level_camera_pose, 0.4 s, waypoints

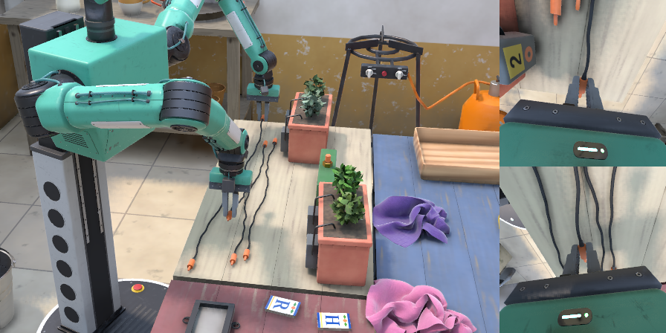R -46 1015 1526, -3 99 -14, 99 0 -16, 13. L 55 1020 2142, 0 100 1, -99 0 16, 13. Base. Camera 1066, 0 50 87, 100 -1 0
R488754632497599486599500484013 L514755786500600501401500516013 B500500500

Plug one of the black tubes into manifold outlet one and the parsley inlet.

R486739633497599486599500484000 L511740785500600501401500516000
